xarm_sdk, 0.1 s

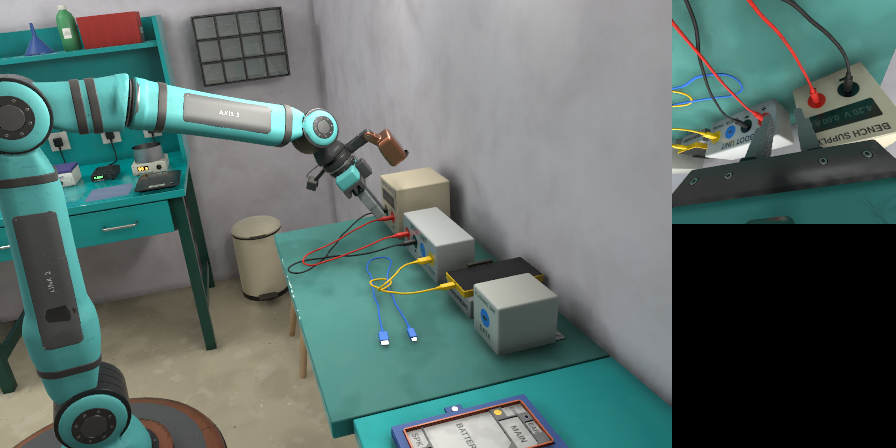R 725 104 90, 52 -13 -84, 25 97 1, 30. Camera 430 -987 529, 16 91 -38, 97 -22 -10
arm.set_servo_cartesian([725.3, 103.9, 90.3, 179.6, 32.7, 165.1])
arm.set_gripper_position(229)

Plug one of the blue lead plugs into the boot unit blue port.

arm.set_servo_cartesian([714.1, 31.6, 92.3, 180.0, 31.3, 149.0])
arm.set_gripper_position(238)
